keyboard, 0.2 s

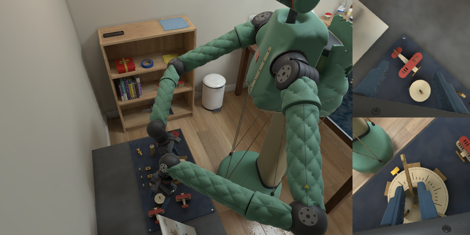R -28 998 715, 43 90 -10, -23 0 -97, 21. L -111 1007 486, -30 91 -30, -72 0 70, 71. Camera 1136, -2 71 71, 100 3 0

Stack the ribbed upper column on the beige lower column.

R> a6 r21 w5 e4 z2
